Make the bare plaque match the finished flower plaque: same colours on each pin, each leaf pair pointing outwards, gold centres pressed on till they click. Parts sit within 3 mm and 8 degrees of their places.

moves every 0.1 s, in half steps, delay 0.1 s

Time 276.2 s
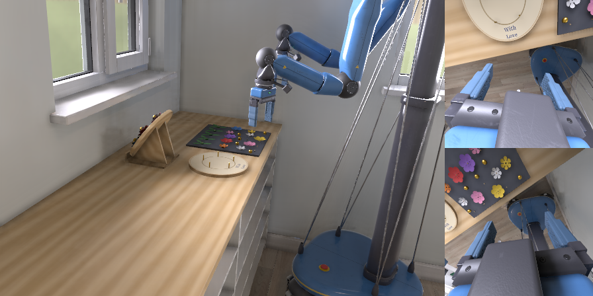C520 R567590702500600500563500578094e643556702 L539605607500600500563500578094e615567618

hold
B501502503
B502509510
B504518519
B506527528
B508536537
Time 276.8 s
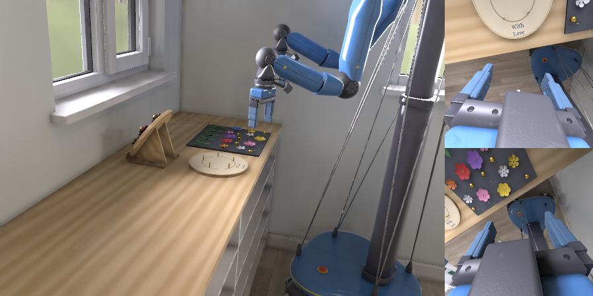C520 R559589693500600499559501581094e634556696 L536604596500600500559501581094e611567611

B510543545
B511549551
B511554557
B512558561
B512560564
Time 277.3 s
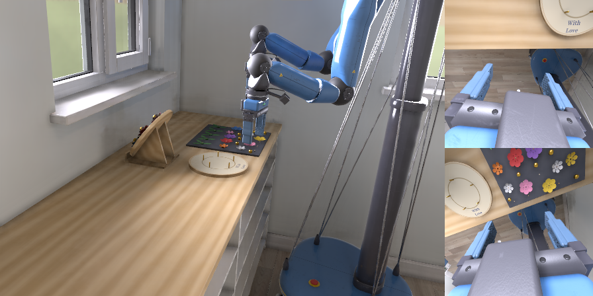C520 R531590650500600500541500591094e604556670 L528605551500600500541500591094e599567581

B512562565
B512562565
B512560564
B511557561
B511553556
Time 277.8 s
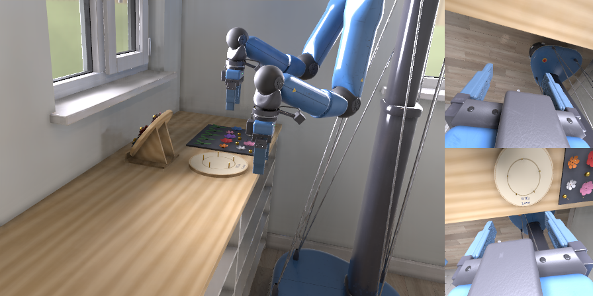C520 R510590592500600500518500598094e576556630 L531606496500600500518500598094e592567543

B510547550
B509540543
B508533536
B506525527
B504517518
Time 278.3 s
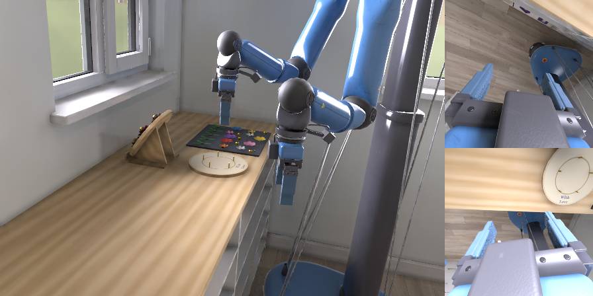C520 R504590554500600501502499600094e564556602 L540606462500600500502500600094e593567518

hold
hold
hold
hold
hold
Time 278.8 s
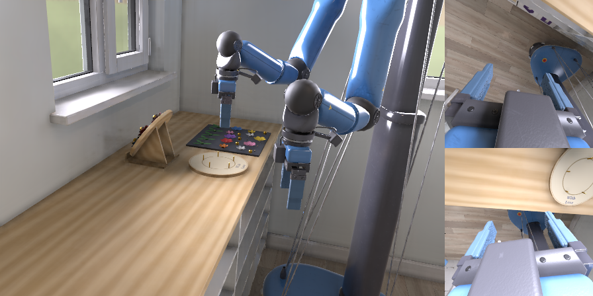C520 R504590553500600500501500600094e563556600 L541605461500600500501500600094e594567516

hold
R499508506500500500460 L498502494
R497518522500502500460 L498500497
R493530549500504500460 L496498498
R490542572500504500460 L493498495
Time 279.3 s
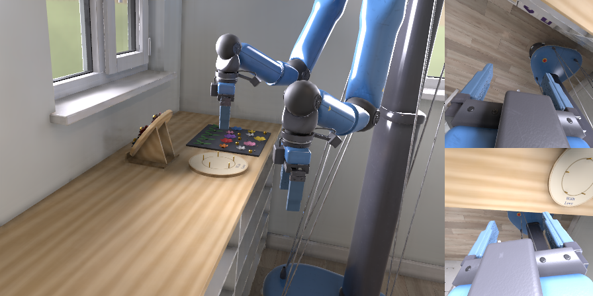C520 R503594557500600500502500600071e565558603 L540605459500600500501500600094e593567516

R487554592500506500460 L490498490
R484560608500508500466 L487500487
R484558615500508500500 L487500487
R484552618501508502500 L489500486
R484542621501508502500 L490500487
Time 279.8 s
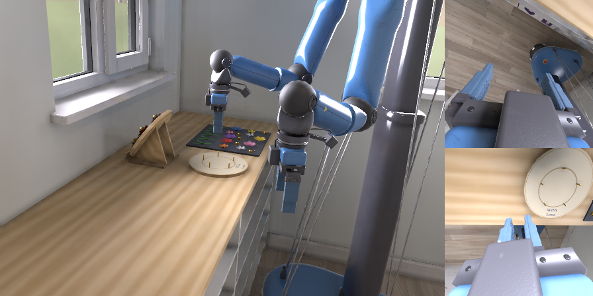C520 R499609586500600500509500600023e572563617 L537605456500600500501500600094e590567512

R484536621501508502500 L491500492
R482530622501508502500 L491498492
R483524623502508499500 L491500492
R482518622502508499500 L494500492
R481512620501508502500 L495500494
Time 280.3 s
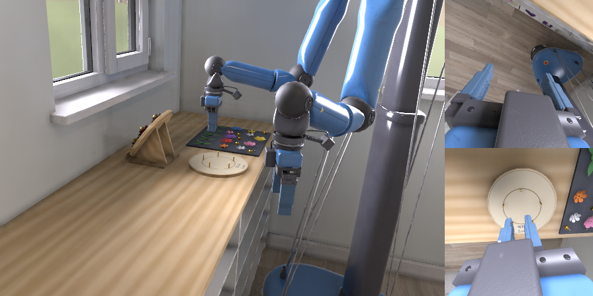C520 R494617620501600499517500599023e573564626 L535605454500600500501500600094e588567510

R481508620501508502500 L495500494
R482506619503508500500 L496500495
R482504619503508500500 L498498497
R481500615501508502500 L498500497
R486498598500506500500 L499500498
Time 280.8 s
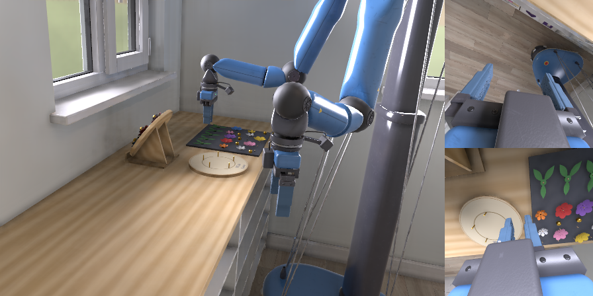C520 R489619652500600499524501597023e567562634 L534605452500600500501500600094e587566509

R488498578502504499500
R491498553503504500500
R495498529 L500500500
R498498514
hold
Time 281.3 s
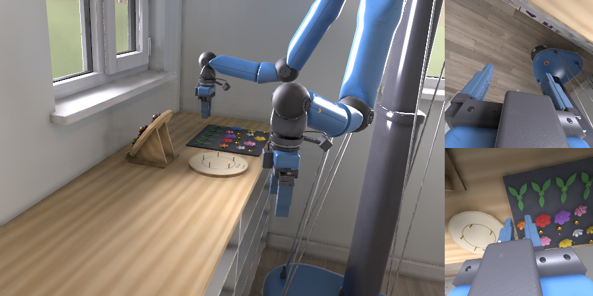C520 R487619665500600500527500596023e563560639 L534605452500600500501500600094e587566509

hold
hold
R500504500 L500504500
R500514500e500514500 L500514500e499514498
R500528500e500532500 L500528500e499532498
R499542498e500542500 L500542500e500542500
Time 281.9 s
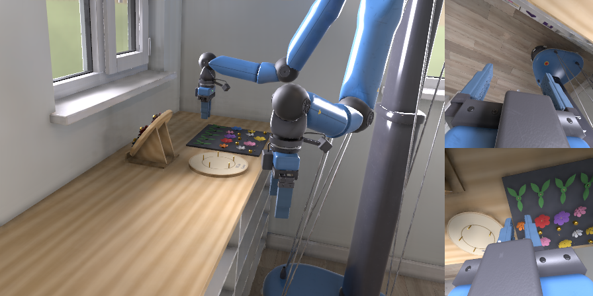C520 R487621665500600500527500596023e563563639 L534608452500600500501500600094e587570509

R499552498e500542500 L500552500e501542502
R500550500e500540500 L500550500e501542502
R500540500e500540500 L500540500e500540500
R501538502e500540500 L500538500e500540500
R502540499e500540500 L502540499e500540500
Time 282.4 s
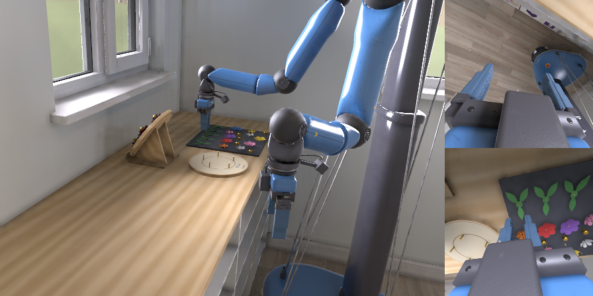C520 R487634665500600500527500596023e563574639 L533621452500600500501500600094e587581509

R502538499e500540500 L502538499e500540500
R500536500e500540500 L500536500e499540498
R500534500e500540500 L500534500e499540498
R500524500e500538500 L500524500e498538497
hold
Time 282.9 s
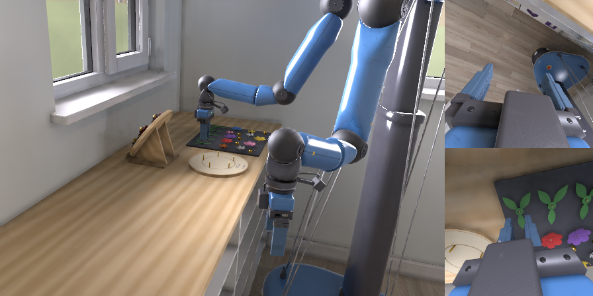C520 R487644665500600500527500596023e563585639 L534631452500600500501500600094e587592509

hold
hold
L501502502
hold
R500504500
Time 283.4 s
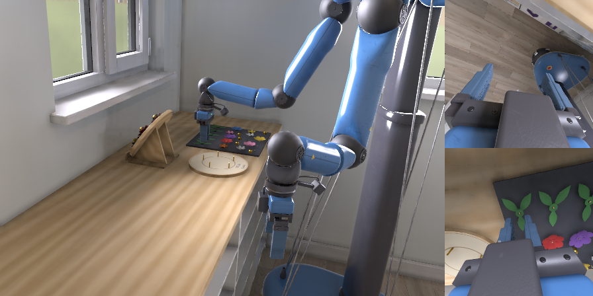C520 R487644665500600500527500596023e563586639 L534631452500600500501500600094e587592509

R500516503
R501524504
R501520504
R501512502
hold
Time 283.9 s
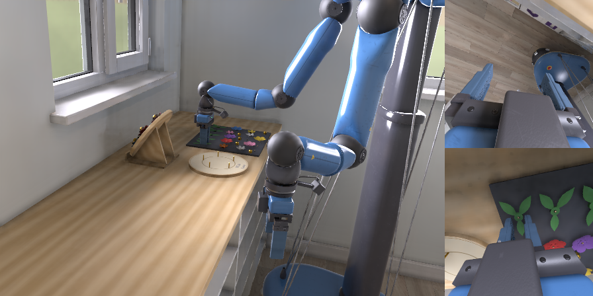C520 R488649666500600500527500596023e563586640 L534631452500600500501500600094e587592509

hold
R500500500500500500490
hold
hold
hold
hold
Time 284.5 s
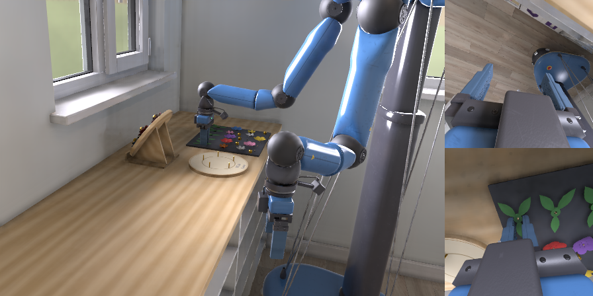C520 R487649666500600500527500596015e563586640 L534631452500600500501500600094e587592509

hold
R502490499500500500497
R501480494500500500497
R501468482
R503462462
R504470438
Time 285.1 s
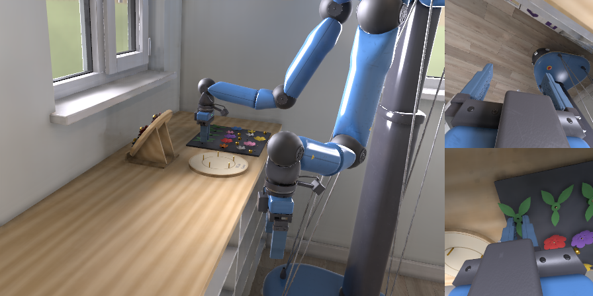C520 R488643662500600500527500596015e564586638 L534631453500600500501500600094e587592509

R504484412
R507494390
R507498374
R507500377
R506500388
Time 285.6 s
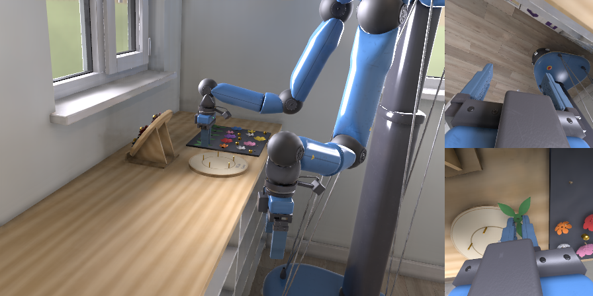C520 R489641632500600501527499596015e569589628 L534631452500600500501500600094e587592509

R505500414
R504500438
R501500463
R500500484
R501500494
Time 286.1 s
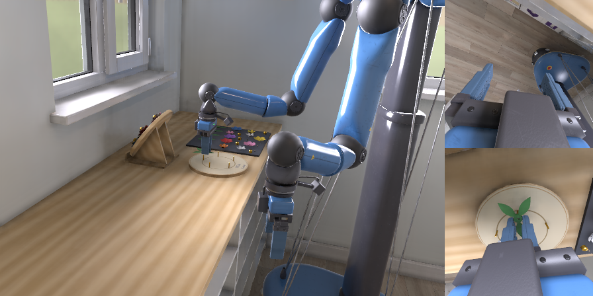C520 R490641617500600501527499596015e570589624 L534631452500600500501500600094e587592509

R502500499
hold
hold
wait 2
R500506500
R501510502
